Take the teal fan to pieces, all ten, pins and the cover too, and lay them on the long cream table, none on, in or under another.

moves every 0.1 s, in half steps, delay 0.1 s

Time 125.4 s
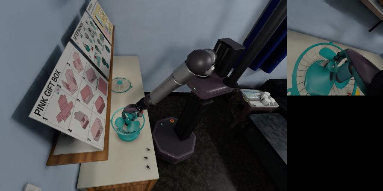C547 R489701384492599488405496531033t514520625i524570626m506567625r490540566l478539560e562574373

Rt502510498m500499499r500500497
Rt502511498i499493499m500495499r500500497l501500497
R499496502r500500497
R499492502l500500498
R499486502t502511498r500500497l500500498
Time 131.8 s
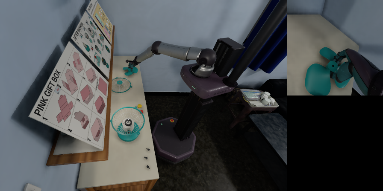C547 R482734570485599499468497595031t514523624i523571625m506568625r490543556l478541551e538624492

R501498498
hold
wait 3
R502498497
hold
hold
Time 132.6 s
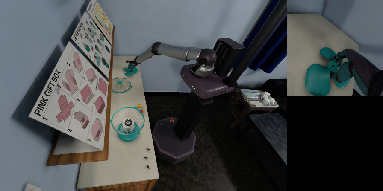C547 R482735570485599499468496595031t514523624i523571625m506568625r490543556l478541551e538625492

hold
Rt501508499i500494499
R504496498t500503500i500498500m500499500
Rt500499500i500501500m500501500
R501494498t500497500i499503500m500504500
R501482498t500495500i499505500m500506500
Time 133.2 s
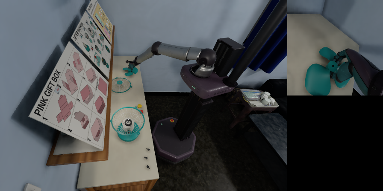C547 R482735569485599499468496595033t514522625i524572626m506568625r490543556l478541551e537624492

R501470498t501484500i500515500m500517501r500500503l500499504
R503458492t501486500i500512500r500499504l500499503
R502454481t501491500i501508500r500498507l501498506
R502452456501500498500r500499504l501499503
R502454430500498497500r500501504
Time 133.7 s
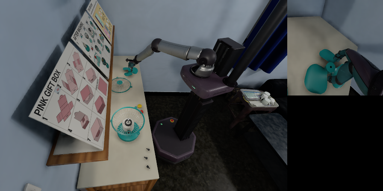C547 R482729568485599499468496595063t515508625i523586626m506585626r490541560l478540554e536617491

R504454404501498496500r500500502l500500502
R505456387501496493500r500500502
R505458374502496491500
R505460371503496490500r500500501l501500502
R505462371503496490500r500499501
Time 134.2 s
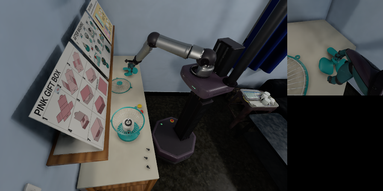C547 R483719548489599500466497594063t515508625i524586626m506586626r490541564l478539558e526601474

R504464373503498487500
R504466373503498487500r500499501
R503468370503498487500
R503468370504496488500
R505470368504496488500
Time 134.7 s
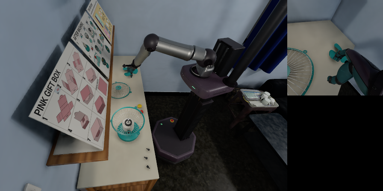C547 R484712520497600502464497593063t515508625i524586626m506586626r490540566l479539560e520592444

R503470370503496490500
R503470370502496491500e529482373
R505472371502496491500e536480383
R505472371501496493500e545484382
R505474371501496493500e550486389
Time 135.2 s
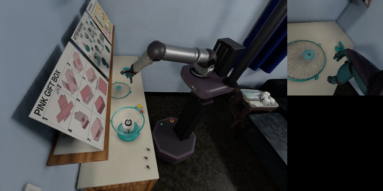C547 R485705492504600505461497592063t515508625i524586626m506586626r490540566l479539560e525589414

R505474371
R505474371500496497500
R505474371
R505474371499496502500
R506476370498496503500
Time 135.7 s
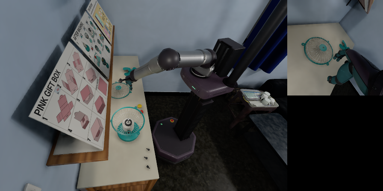C547 R486699464507600505459498591063t515508625i524586626m506586626r490540566l479539560e538586390

R506476373496496505500
R505478371496496505500
R506478373496496505500
R505478371496496505500
R505480371496496505500
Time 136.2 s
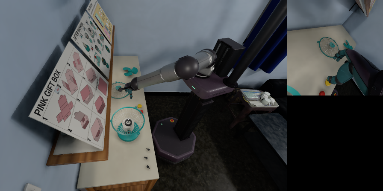C547 R487694435504600504456498590063t515508625i524586626m506586626r490540566l479539560e555584374

R505482371496496505500
R505482374496496505500
R505484374495496503500
R504486378496496502500
R505490387497496500500
